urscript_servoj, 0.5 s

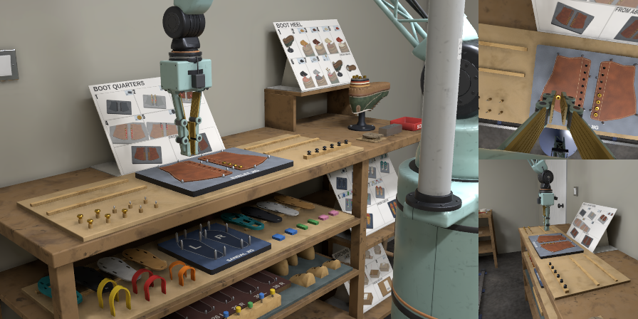R joints -8 39 108 2 33 7, 757 102 110, 0 1 -100, -1 -100 -1, 12. Torso joints 161. Camera -433 1061 477, 69 -67 -26, -70 -71 -2
servoj([-0.1329, 0.6752, 1.8904, 0.0268, 0.5786, 0.1164])
rq_move(237)
set_torso([0.161])

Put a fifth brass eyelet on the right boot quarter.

servoj([0.0157, 0.7133, 1.8518, -0.0033, 0.5769, -0.0058])
rq_move(245)
